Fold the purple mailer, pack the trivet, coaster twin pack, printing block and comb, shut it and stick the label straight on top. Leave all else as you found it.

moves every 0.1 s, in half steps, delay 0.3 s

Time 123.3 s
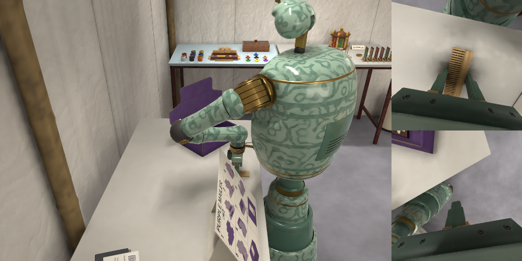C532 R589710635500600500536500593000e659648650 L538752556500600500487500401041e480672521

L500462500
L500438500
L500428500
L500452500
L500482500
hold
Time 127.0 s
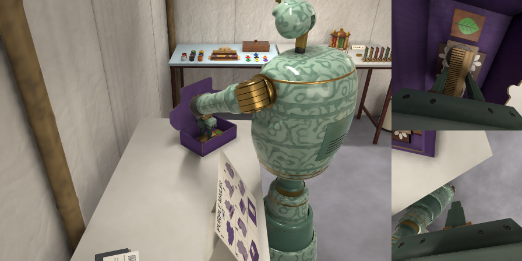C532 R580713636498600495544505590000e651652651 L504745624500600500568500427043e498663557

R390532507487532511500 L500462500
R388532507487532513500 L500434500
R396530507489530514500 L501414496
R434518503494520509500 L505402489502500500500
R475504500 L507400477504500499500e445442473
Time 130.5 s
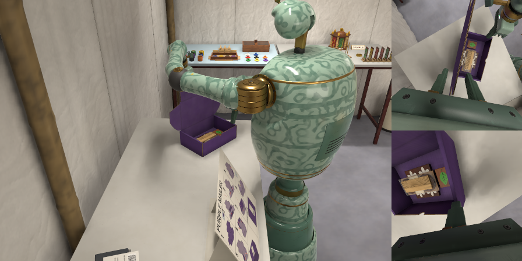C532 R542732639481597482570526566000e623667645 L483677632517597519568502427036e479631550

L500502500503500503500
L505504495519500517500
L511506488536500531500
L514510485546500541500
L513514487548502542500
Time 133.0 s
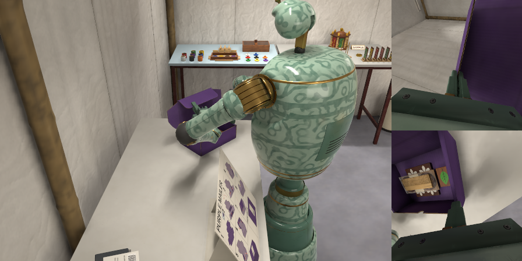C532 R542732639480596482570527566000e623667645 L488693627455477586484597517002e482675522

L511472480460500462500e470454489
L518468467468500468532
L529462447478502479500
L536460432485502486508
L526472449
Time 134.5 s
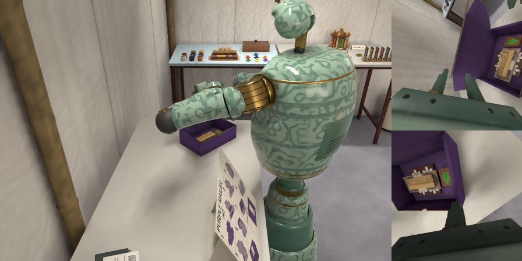C532 R542724641479596483566526570000e624663648 L489678612466553578538583459040e467651509

R496444571522438521500 L442516501471504473500
R492446568522438520514 L435524505472502471500
R491448566519442517500 L436534510472502469500
R491450566515444514500 L437538514471502467500
R489452563512448511500 L448538513473504465500
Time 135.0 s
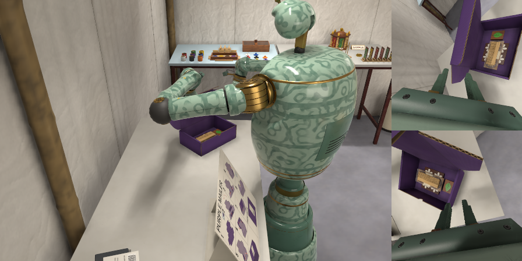C532 R540709660469594487515519597040e627657651 L474681611486577562554558440040e464641507

R485454558508448510500 L457534509476504462500
R476462542507444516500 L467530503478502460500
R468476521506442520500 L474526498480502463500
R464488504505442524500 L478524497483504465500
R464496494503448523500 L482518496486504470500
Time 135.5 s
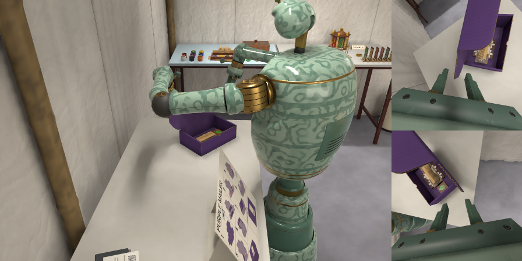C532 R536697676466592478465509593040e617651651 L461690614517589543566522428040e466641520

R477500493502466517500 L490510498492500482500
R493498496
L500500498498500500500
hold
L500500500500500500500
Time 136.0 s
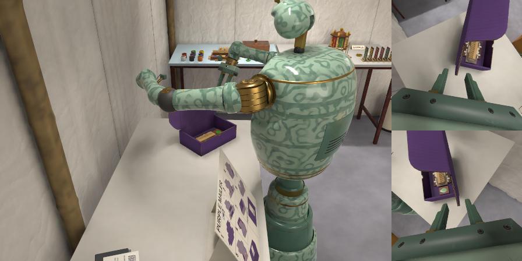C532 R529695675462586467433499574040e606650648 L458694614537586534567500425040e470643530

hold
hold
Le497486497
hold
L499498498e497480497
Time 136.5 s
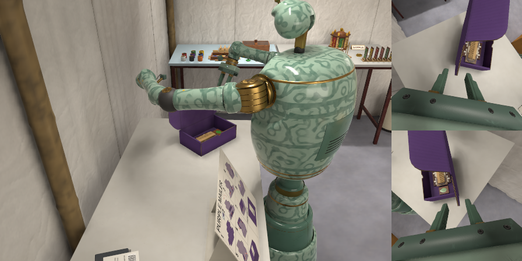C532 R530695675462587467433499574040e606650648 L458695614538586533566500425040e470643531

hold
hold
hold
hold
R492522492491500510500 L510522509509500490500
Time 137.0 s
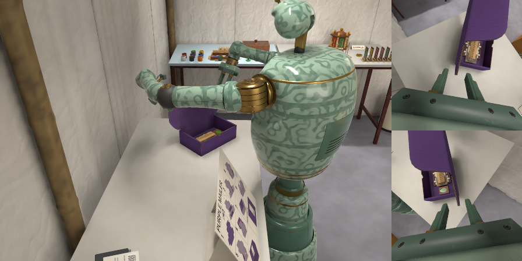C532 R530695675462587467433499575040e606650648 L458694613537586534566500425040e469639531

R481542483483500521500 L519544517517500481500
R480548481480500522500 L520550519520498478500
R483538486483500519460 L517540516517498481460
R490522489 L510522509511500490500
R497508495497502503500 L504506501505500497500
hold
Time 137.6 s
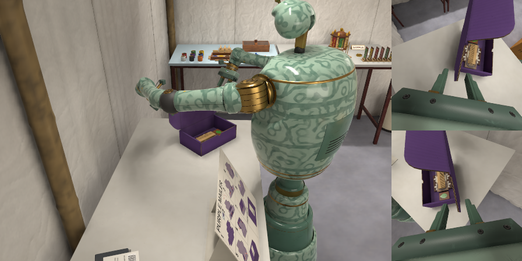C532 R526703673452577458433500574040e603655645 L461703617547577543567500426040e472648532

R502500499500502502500 L502498499500496500500
R505500495500516502500 L507500496502482500500
R509500488500534502500 L513500489502468500500
R513500480501542502500 L518500484504460501500e471492413
R513500478499546504500 L520500484504454501500
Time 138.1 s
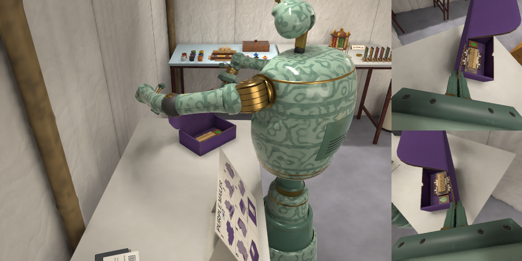C532 R526705672448575458437499578002e607658645 L462705617547575548571501429002e471650529

R511502478499546504500 L522500487504454499500
R509502478499546504500 L521500488502454499500
R507502479498546501500 L521500490502454499500
R505502479498546501500 L523500491502454499500
R503502478498546501500 L524502493502456499500
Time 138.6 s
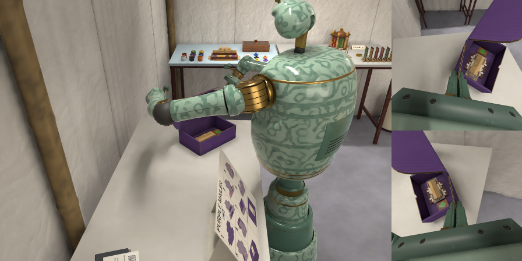C532 R528705667434573485473496596002e630668645 L467705614522574564593504463002e466646510

R503504478497546503500 L524502495502456499500
R501504478497544503500 L525502498503456497500
R499504477497544503500 L525502500505456497500
R495504478497544503500 L522502503504456499500
R493504478497544503500 L521502507504456499500
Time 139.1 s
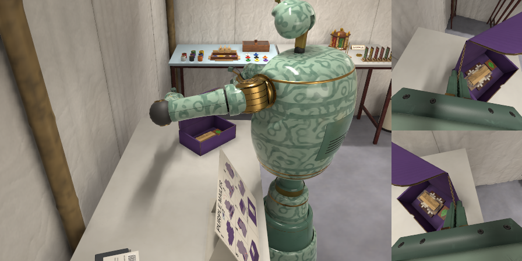C532 R529705661431571514516496599002e638673642 L472705612493571570600504505002e465646505

R492504480497544503500 L521502509502456499500
R490504479497544503500 L519502508504456499500
R490504481497542503500 L518502510504456499500e522534548
R488504483497542505500 L516500510504456499500e525532553
R490506481498540508500 L516502510508460500500
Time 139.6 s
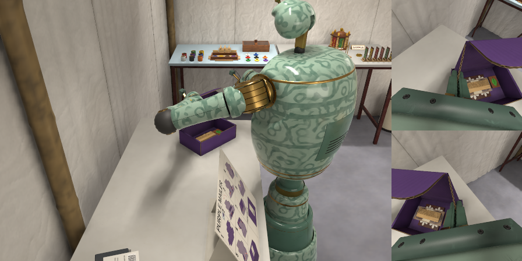C532 R528705657439568540553497585002e631684633 L477705613467569565590503543002e470657512

R492508480504536511500 L517506506511464505500
R503514480511522515500 L517512496516478510500
R513520478518506519500 L520518484521494517500
R520526478524496520500e556510499 L520522478524504522500e510528474
R520528478524496522500 L520524478526504522500e512528476
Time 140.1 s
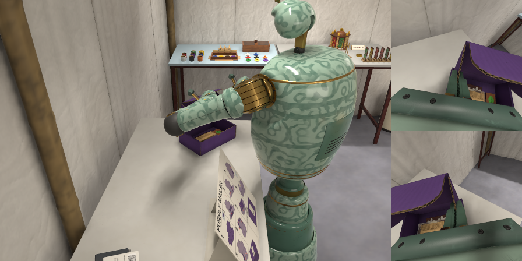C532 R527707652452561564581501559002e622693620 L482707614443561554568498573002e477667522

R517528481524496522500 L517524481524504522500
R517532481526496520500 L515526481524502522500
R517532481526496520500 L514528483526502522500
R516534483526498520500 L514528485525504524500
R513536487526498520500 L512530484525504524500e525528498
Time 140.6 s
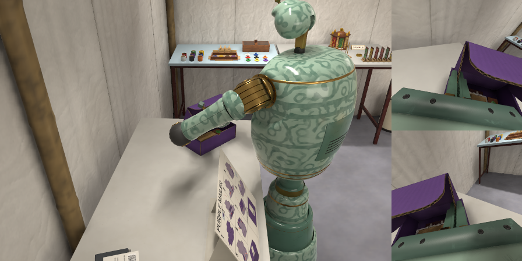C532 R531713647441533573578503562002e635695618 L486713609434534567570497571002e481676516

R511534488524496520500 L511530486524502522500
R508524492515498514500 L508520492517502516500
R503512495505498505500
R500504498
hold
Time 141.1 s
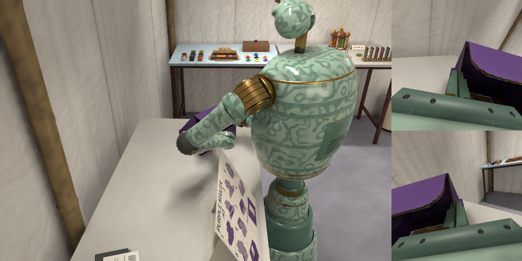C532 R534720644435506576576502564002e638698613 L489720605431507572572497569002e488684515

hold
L501498502
L503500503499502498511
L514500491488502489500
L530500470475502476500
R502502500499500498500 L539498458468500470500e481486469
L538498453464502469500e480484473
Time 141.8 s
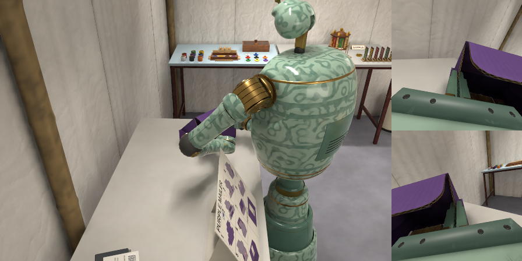C532 R534721643435504576576503564002e638698613 L490721605432507573573498569013e488683514

L507488450461504466500e463462465
L469476448459506466500e441432452
L444460475461518474500
L436450512465532484495
L440448537470540489500
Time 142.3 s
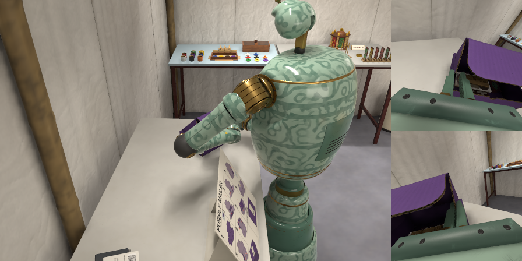C532 R535721643435504576576503565002e638698613 L495719594441547566574498568013e479675504

L447452543476540490500
L459462546481538492500
L470468550483538492494
L483478554485538492500
L495484558485540492500
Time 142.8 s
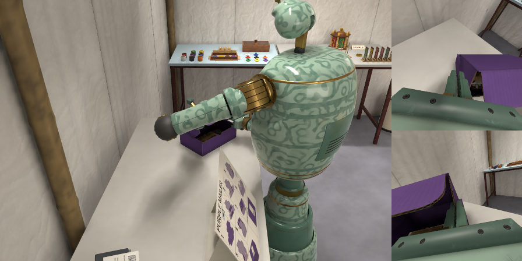C532 R535721643435504576576503565002e638698613 L480706600471573562592502539006e467651502

L504494561485538494500
L512502562484536498500
L522512563484538500500
L528518564481538502500
L532524565481542504500
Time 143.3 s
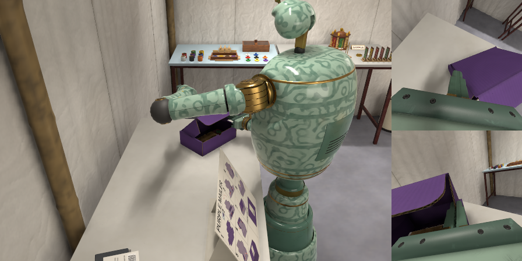C532 R535721643435504576576503565002e638698613 L479703616497582557600500506000e466642515

L535526563481546504500
L534524557485552505500
L529522552487554505500
L526522547490556506500
L526520547492558508500
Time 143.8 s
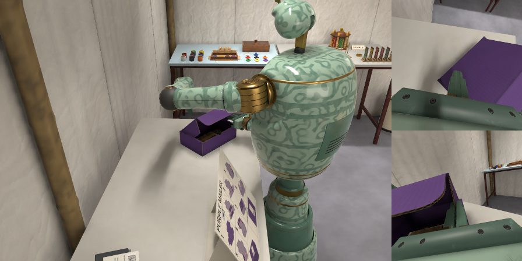C532 R535721643435504576576503565002e638698613 L487709631514590541596499471000e475644540

L528528529496550509500
L530534511498536508500
L522534493499520504500
L518528486
L511516486
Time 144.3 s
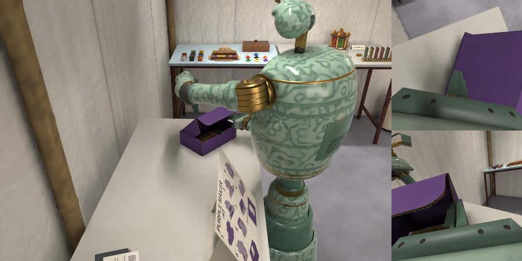C532 R535721643435504576576503565002e638698613 L495716642525594525571499429000e491649558

R501504502499502498511 L504506493
R514504491486502489500e515496506
R529502472472500477500
R538498460466498470500
R541498456464498469500
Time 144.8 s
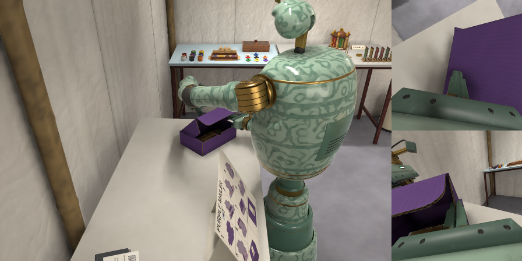C532 R536721643435509576576503565013e640698614 L498720639526594523567500425000e491652557

R548490480462498469500e533490510 L502502499
R555478511458496468500e537476533 L503504497
R547462517458486476500e541460553 L503506497
R532448503459474491496 L503508495
R518440492459468499500 L505510495
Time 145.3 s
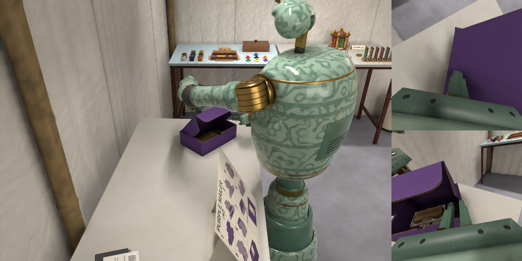C532 R546720636441546566576503565013e650695616 L498721639526594523567500426000e490652557

R511436486458468503500 L505512495
R506438483458468503500 L505512495
R500442482462468504492 L505512495
R474454469470474503500 L503510497
R443472452481484502500
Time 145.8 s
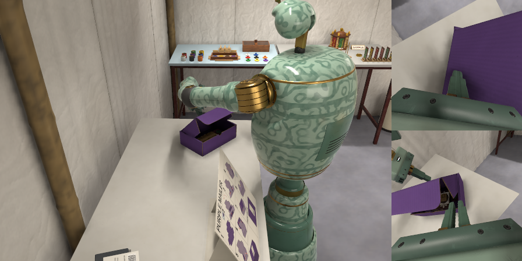C532 R553705634433570524556528578008e660679633 L499722639526594523567500426000e490652556

R423490441489492502500
R416500437
R416504439500500500500
R417504440
R444502458
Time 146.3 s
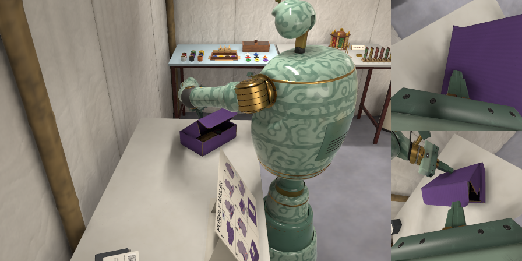C532 R541699623429571503545541579000e645680636 L499722638526594523567500425000e490652556

R477500482
hold
hold
hold
R502520499 L503508497
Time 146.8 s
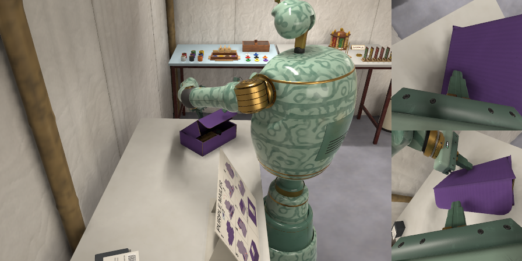C532 R527699612430571504545541579000e630685631 L499722638526594523567500425000e490652556

R507540496500498500500 L503508495500498500500
R510550494500496500500
R508548494500496500500 L501506494500498500500e495496497
R502546499501498502500 L502506492
R499546506505498505500 L502506492498498500500
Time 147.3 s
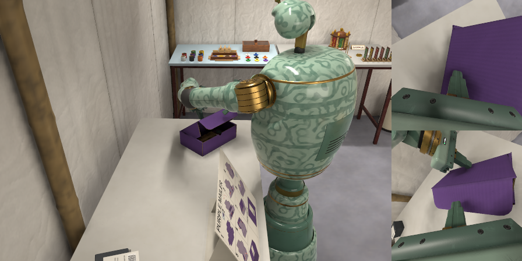C532 R528705612430571503545541580000e633687629 L499722638525594523567500426000e489653555

R491544512510498509500 L502506492
R483540519514500511500 L502506492500498502500
R478532524515502514500 L501504494500498502500
R478526524513502513500 L501504494
R489526514508500508500 L504512493
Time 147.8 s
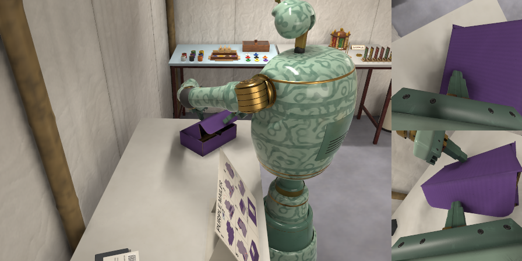C532 R527718614426566505540538583000e637690625 L500723637525594524569501427000e488652554

R500530500 L506520491
R509528490499502498500 L506524491
R514518485495502495500 L506526491
R522486476492500492500e508494508 L504522493
R525456473486500489500 L503520495
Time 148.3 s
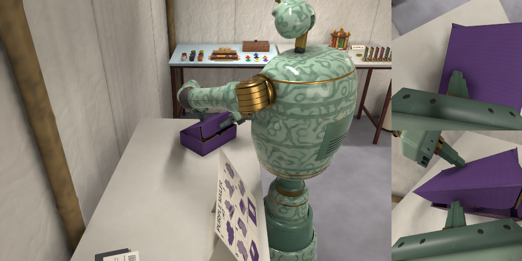C532 R525725616422561509538536585000e639693622 L500725636524594524569501428000e488653553

R511452490480500481500 L500514498
R487466513477500476500 L500516498
R471494528475498476500 L499520498
R468516532476498478500 L499520498
R481516520486500489500 L498518500
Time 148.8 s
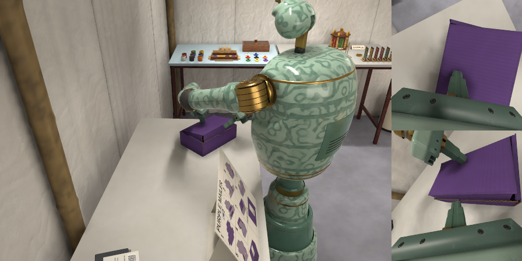C532 R528719612429570502543541580000e635689627 L501728635524594524569501428000e489655553

R494504509495500497500 L498516500
R500500500
hold
hold
hold
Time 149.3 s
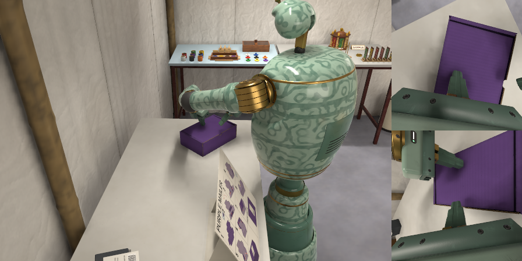C532 R523721617438578492548546575000e628686631 L501730635525594524569501428000e490656554

hold
R498500501
hold
R498500501
hold
hold
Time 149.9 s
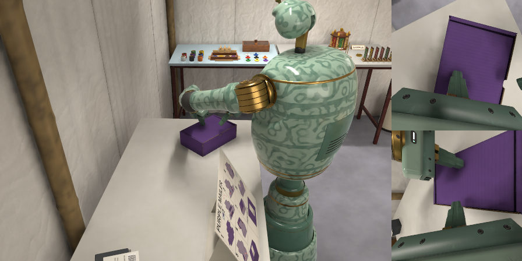C532 R523721617438578492548546575000e628686631 L501730635525594524569500428000e490656554

L499490498
L499464498
L500430500
L500416500
R500500498 L500442498
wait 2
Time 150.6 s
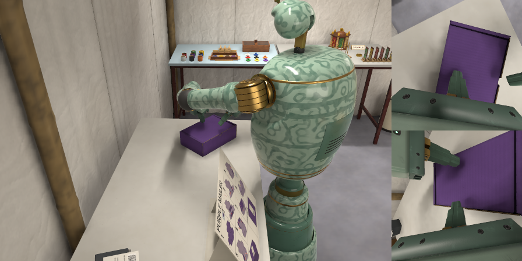C532 R523721618438578492548546575000e628686631 L501721635524594524569501428000e485650552

hold
hold
L502498500 B496505504
B489513512
L499498496 B481521520
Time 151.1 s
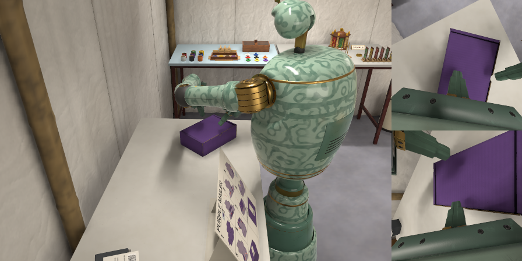C532 R523721618438578492548546575000e628686631 L501716635524594524569500428000e484649551

R498496491502500499500 B475528527
B471532530
B471533531
R502500500 B472531529
B476527526
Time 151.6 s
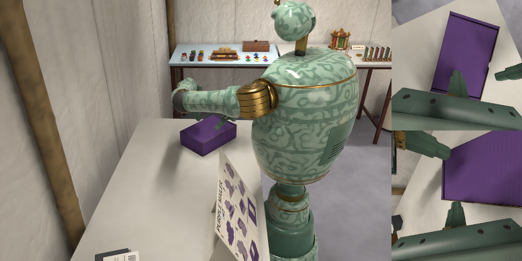C532 R514721596439578488542545579000e618686618 L491716613522594525574500433000e481649528

B482520519
B490511511
hold
hold
hold
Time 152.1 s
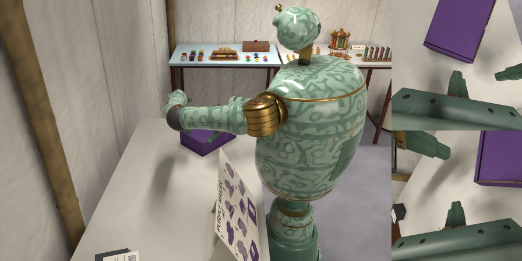C532 R507721573441579483536545582000e609686603 L483716587520594528579501439000e479649502

hold
hold
L483502459499486512500
L465506420499470522510
L456506395500464529509
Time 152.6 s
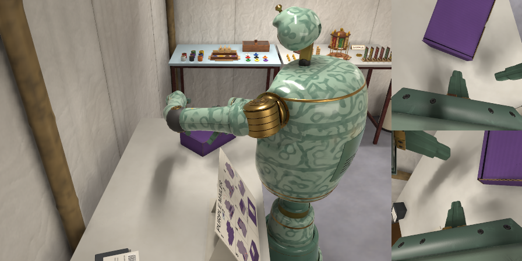C532 R507721574440578483536545582000e609686603 L483716588520594527579500439000e479649503

L459506394499466531508
L458506396496466534500
L460506398494466534508
L460504396494466536500
L461506392496466536508
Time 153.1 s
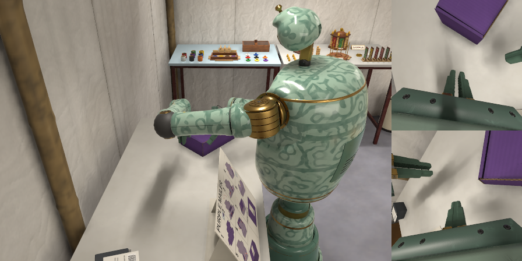C532 R507721574440578483536545582000e609686603 L474717566491596528590520461014e469643481

L463504393498466534500
L463504393498468534508
L466506391494468534500e498504456
L466508391493468531500e500506463
L465508393491468529500e502510464
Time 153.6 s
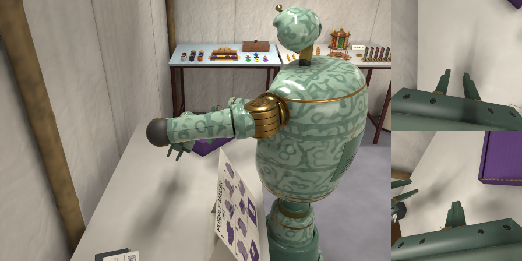C532 R507721574440578483536545582000e609686603 L464718539455588517588547488038e467642465

L467508394488470526500e504512464
L470510390486472524500e506514464
L474510391484474523500e506512464
L479510388484476523500e509516463
L483508387486478524500e509514461
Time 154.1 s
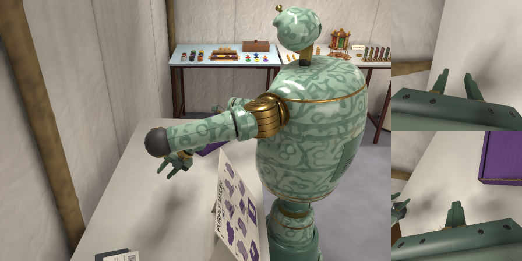C532 R507721574440578483536545582000e609686603 L455721508431572493572569507038e467644455

L489508389486480524500
L493508388486480524500
L497506388488480524500
L501506389488482524500e522522450
L503506388488482524500e524522448
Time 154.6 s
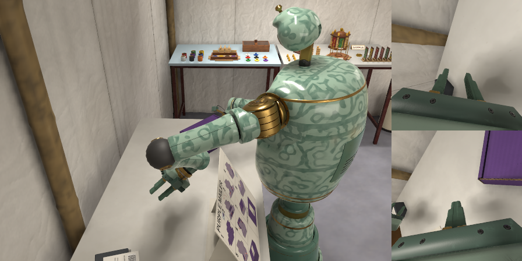C532 R507721574440578483536545582000e609686603 L451723479421555471554583510038e470648444

L503504390488484524500e523516456
L503504390489484522500e519510463
L505504388489482522500
L505506390491482522500
L505504399492484519500
